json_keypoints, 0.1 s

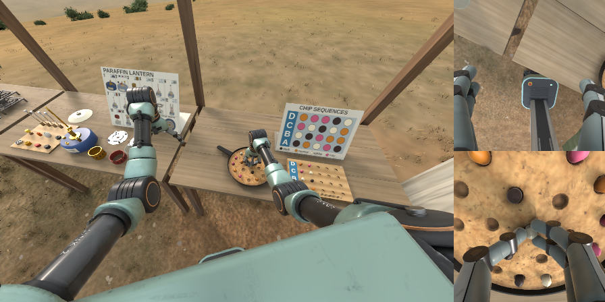R 565 -271 38, 0 0 -100, 41 91 0, 5, tips 0 -12 145, 12 10 146, -12 10 146. L 628 151 267, 0 0 -100, 0 -100 0, 126, tips 0 75 145, 12 -74 147, -12 -74 147. Base. Camera 128 -18 793, 59 -14 -79, -23 -97 0
{"right": {"points": [564.4, -270.7, 158.5, 559.5, -282.0, 38.5, 569.8, -259.0, 38.5], "thumb": [0.0, -12.2, 144.9], "index": [11.5, 10.0, 146.4], "middle": [-11.5, 10.4, 146.5]}, "left": {"points": [628.5, 151.3, 387.0, 628.3, 78.3, 266.9, 628.2, 224.4, 267.0], "thumb": [0.0, 75.1, 145.4], "index": [11.5, -74.1, 146.5], "middle": [-11.5, -74.1, 146.5]}, "base": [0.0, 0.0, 0.000]}

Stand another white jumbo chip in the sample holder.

{"right": {"points": [563.9, -270.8, 158.4, 560.0, -279.7, 38.4, 568.2, -261.5, 38.4], "thumb": [0.0, -3.6, 141.2], "index": [11.5, 2.4, 143.6], "middle": [-11.5, 2.8, 143.6]}, "left": {"points": [628.5, 151.1, 386.9, 628.3, 78.2, 266.8, 628.1, 224.3, 267.0]}, "base": [0.2, 0.1, 0.001]}
